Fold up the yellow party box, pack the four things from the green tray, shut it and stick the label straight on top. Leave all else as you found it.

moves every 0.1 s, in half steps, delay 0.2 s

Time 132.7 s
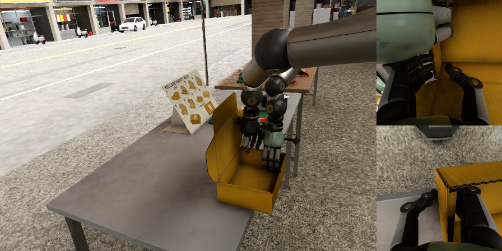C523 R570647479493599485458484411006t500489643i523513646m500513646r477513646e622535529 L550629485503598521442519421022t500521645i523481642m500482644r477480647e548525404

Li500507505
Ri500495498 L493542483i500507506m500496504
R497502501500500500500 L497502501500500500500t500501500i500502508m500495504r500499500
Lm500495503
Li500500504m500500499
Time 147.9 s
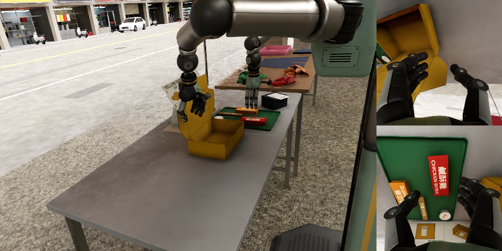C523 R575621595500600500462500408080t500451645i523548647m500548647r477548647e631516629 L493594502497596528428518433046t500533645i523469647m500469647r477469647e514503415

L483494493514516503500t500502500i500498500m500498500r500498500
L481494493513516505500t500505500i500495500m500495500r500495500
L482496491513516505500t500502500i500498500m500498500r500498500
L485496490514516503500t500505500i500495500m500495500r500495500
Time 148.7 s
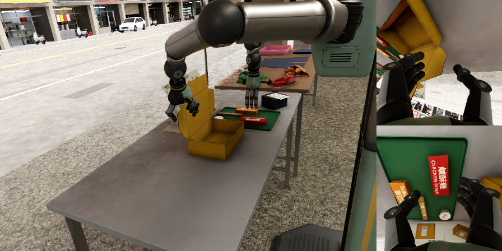C523 R576620595500600500462500408080t500451645i523548647m500548647r477548647e631516629 L485592500502588548413525457060t500539645i523462647m500461647r477462647e518507403

L484496487514516503500t500502500i500498500m500499500r500498500
L484496487513516505500t500505500i500495500m500496500r500495500
L488496489510514503500t500507500i500493500m500493500r500493500
Lt500510500i500490500m500490500r500490500
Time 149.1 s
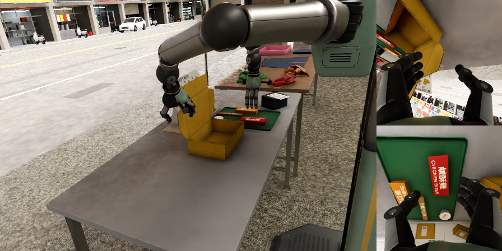C523 R576620595500600500462500408080t500451645i523548647m500548647r477548647e631516629 L481591498506582556408526471068t500543645i523458647m500458647r477458647e520509399

L501498498502502501500t500510500i500491500m500491500r500491500
hold
hold
hold
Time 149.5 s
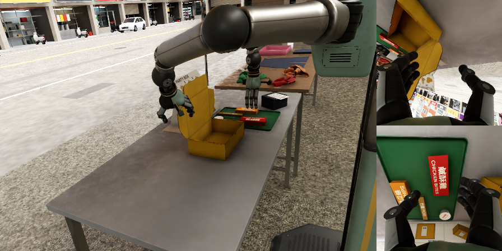C523 R576621595500600500462500408080t500451645i523548647m500548647r477548647e631516629 L480591497508580559406526476086t500552645i523448647m500449647r477449647e520509398

R500526500t500502500i500499500r500499500
R500554500500498500500t500504500i500496500m500496500r500496500
R500576500i500499500m500499500r500499500e477534492 L502498501
R500578500t500501500r500499500e473532491
R501568498t500501500i500498500m500498500r500498500 Le497496505
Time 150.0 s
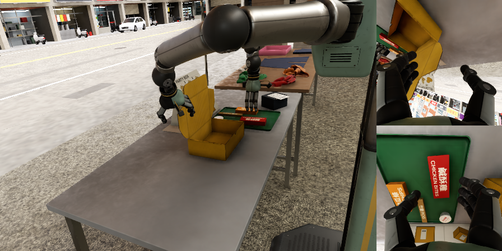C523 R575626595500600500462500407078t500452645i523547647m500548647r477547647e630519628 L480591497507580559406526476090t500555645i523447647m500447647r477447647e520509398

R503550499i500498500m500499500
R503538499t500499500i500499500r500499500
R503530499t500503500i500497500m500497500r500496500
R503516499i500495500m500496500r500495500
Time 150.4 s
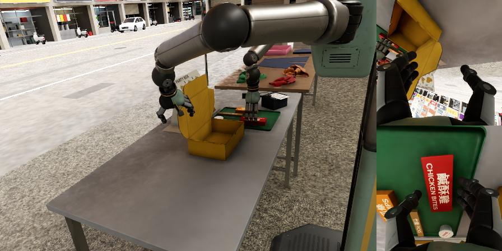C523 R575641595501600500463500407074t500453645i523545647m500545647r477545647e625525627 L479591497507580559406526476090t500555645i523447647m500447647r477447647e520509398

Rt500504500m500496500
Rt500504500i500495500m500496500r500495500
Rt500504500i500495500m500495500r500495500
Rt500504500i500495500m500495500r500495500
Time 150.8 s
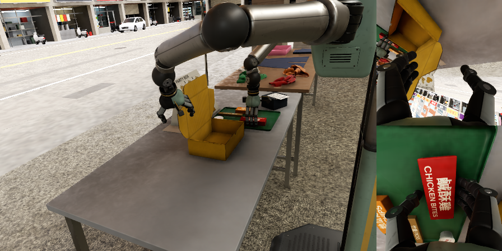C523 R575645595500600500463500407069t500456645i523541647m500542647r477541647e624528626 L480591497508580559406526476090t500555645i523447647m500447647r477447647e520509398

Rt500505500i500495500m500495500r500495500
Rt500505500i500495500m500495500r500495500
Rt500505500i500495500m500495500r500495500
Rt500500499i500499500m500494500r500499500
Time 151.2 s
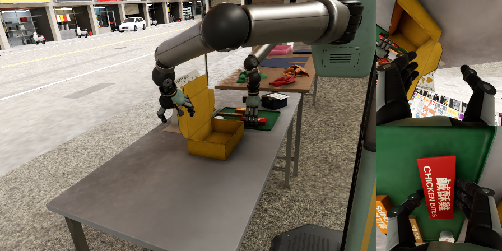C523 R575645595500600500463500407060t500460645i523536647m500537647r477536647e624528626 L480591497508580559406526476090t500555645i523447647m500447647r477447647e520509398

Rm500494500
Rt500503499i500498499m500499499r500498499
Rt500508499i500496499m500499499r500497499
Rt500512499i500495499m500497499r500495499
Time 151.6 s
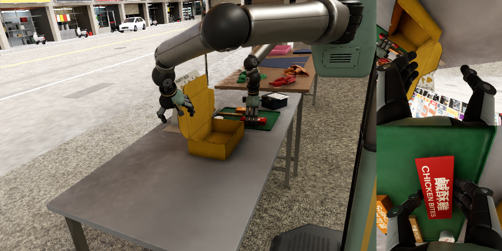C523 R575645595500600500463500407055t500460645i523534647m500533647r477534647e624528626 L480591497508580559406526476090t500555645i523447647m500447647r477447647e520509398

R501494498
R501476498m500496499
R500452500t500509499m500495499
R502424501
R503404499i500495499
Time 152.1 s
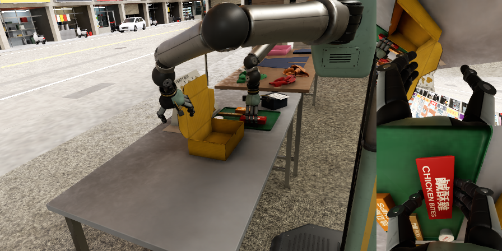C523 R575642595500600500463500407054t500462645i523533646m500533647r477533646e625527626 L480591497508580559406526476090t500555645i523447647m500447647r477447647e520509398

R501402498e514450507
R501416498e511454506
R500450500
hold
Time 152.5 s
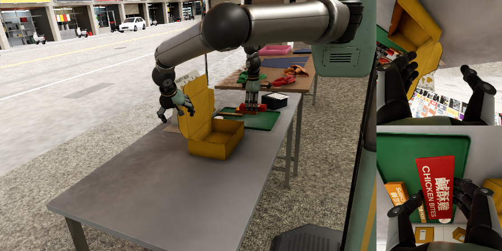C523 R575623595500600500463500407053t500462645i523533646m500533647r477533646e630518629 L480591497508580559406526476090t500555645i523447647m500447647r477447647e520508398

hold
hold
R503498499
hold
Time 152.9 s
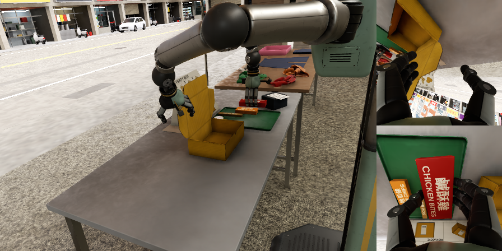C523 R575619595500600500463500407053t500462645i523533646m500533647r477533646e631515629 L480591497508580559407526476090t500555645i523447647m500447647r477447647e520508398

hold
hold
R501498498
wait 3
R480496474
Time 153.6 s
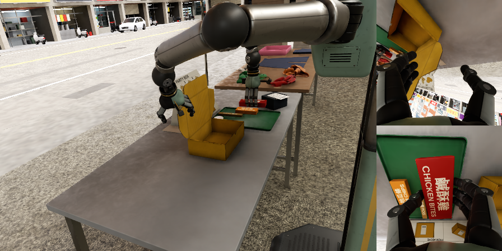C523 R575619595500600500463500407053t500462645i523533646m500533647r477533646e630515629 L480591497508580559406526476090t500555645i523447647m500447647r477447647e520508398

R453496447500502500500
R437498431500504500500
R430498423
R430496423499502502500e402500454
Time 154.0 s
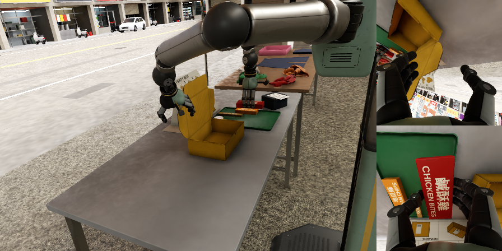C523 R568619588500600500462500408053t500462645i523533646m500533647r477533646e623515627 L480591497507580559406526476090t500555645i523447647m500447647r477447647e520508398

R430494423499504502500e406504447
R431494424e412508443
R431496424499504502500e417508439
R430498426e423508435
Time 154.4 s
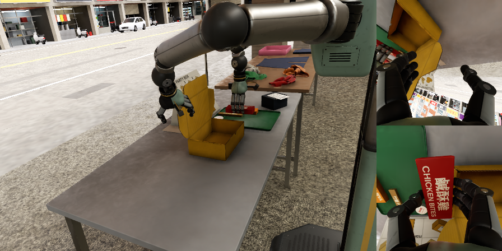C523 R552618571500600500459500409053t500462645i523533646m500533647r477533646e603516618 L479591497508580559407526476090t500555645i523447647m500447647r477447647e520508398

R429494425499502502500e426506430
R430496423500504500500
R431496424
R431498424499504502500e436494410
